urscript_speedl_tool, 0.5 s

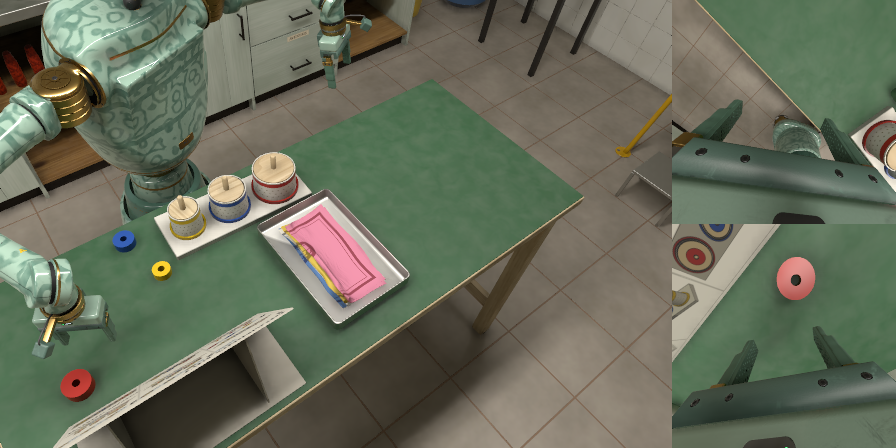R -439 971 443, -1 100 1, -99 -1 -12, 78. L 53 889 1203, 17 98 -6, -34 0 -94, 110. Base. Camera 1905, 4 80 60, 100 -5 0

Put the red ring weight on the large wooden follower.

speedl(in_tool([0.088, 0.046, 0.045, 0.00, 0.00, 0.00]), a=5) # right
rq_move(74) # right
speedl(in_tool([0.000, 0.000, 0.000, 0.00, 0.00, 0.00]), a=5) # left
rq_move(0) # left
set_base([0.000, 0.000, 0.000])
